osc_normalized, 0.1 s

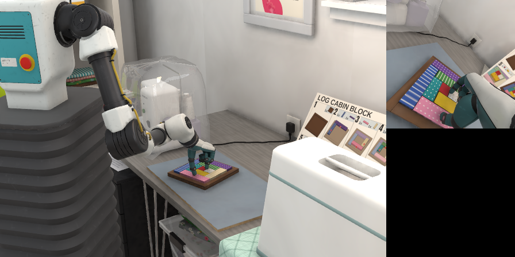R 318 -379 50, 0 0 -100, 89 -45 0, 30, tips 15 16 125, 15 78 126, 6 44 65, -10 42 57, -22 41 52. Base. Camera -1312 -894 841, 89 29 -35, 29 -95 -5

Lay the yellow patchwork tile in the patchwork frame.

[0.000, 0.000, 0.000, 0.000, 0.000, 0.000, -0.05, -0.002, -0.014, 0.001, 0.000, 0.000, 0.000, 0.000, 0.000, 0.017, 0.001, -0.008, -0.003, 0.007, -0.012, 0.008, 0.000, 0.000, 0.000]
